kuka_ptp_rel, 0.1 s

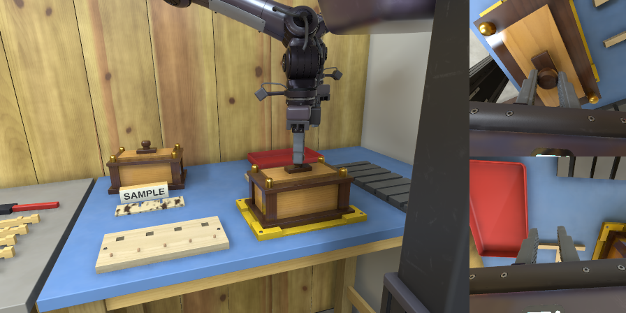R joints 87 5 -111 67 -69 5 46, 524 -6 170, 0 0 -100, -95 -31 0, 27. L joints 85 31 -122 131 -65 -26 74, 249 117 147, 0 0 -100, 93 -37 0, 27. Torso joints 935. Base. Camera -393 313 351, 95 -7 -29, -8 -100 -4

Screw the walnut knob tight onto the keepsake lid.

L: PTP_REL {A1 1.30, A2 -0.67, A3 -1.39, A4 0.17, A5 1.28, A6 0.39, A7 -12.54}
L: GRIP(0.2)
